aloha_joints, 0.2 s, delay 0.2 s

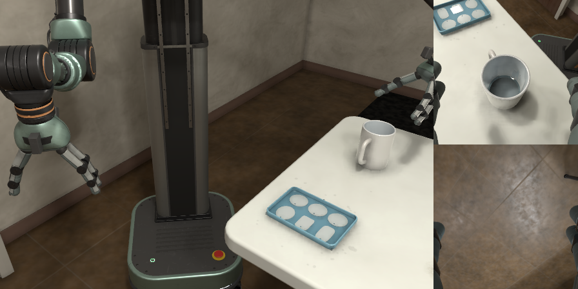R joints 27 0 87 0 -114 -90, 544 -237 156, 0 0 -100, 0 100 0, 126, tips 0 -75 146, 12 74 147, -12 74 147. L joints -29 78 62 139 -85 -37, 312 548 172, 14 -75 -65, -98 -18 -1, 126, tips 0 75 146, 12 -74 147, -12 -74 147. Torso joints 760. Camera 1181 -4 632, -84 9 -53, 11 99 0
[-0.502, 1.358, 1.082, 2.430, -1.477, -0.652, 1.00, 0.000, 0.075, 0.146, 0.012, -0.074, 0.147, -0.012, -0.074, 0.147, 0.473, 0.000, 1.523, 0.000, -1.997, -1.572, 1.00, 0.000, -0.075, 0.146, 0.012, 0.074, 0.147, -0.012, 0.074, 0.147, 0.760]

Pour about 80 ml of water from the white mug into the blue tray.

[-0.502, 1.402, 1.001, 2.475, -1.556, -0.688, 1.00, 0.000, 0.075, 0.146, 0.012, -0.074, 0.147, -0.012, -0.074, 0.147, 0.473, 0.000, 1.524, 0.000, -1.997, -1.572, 1.00, 0.000, -0.075, 0.146, 0.012, 0.074, 0.147, -0.012, 0.074, 0.147, 0.760]
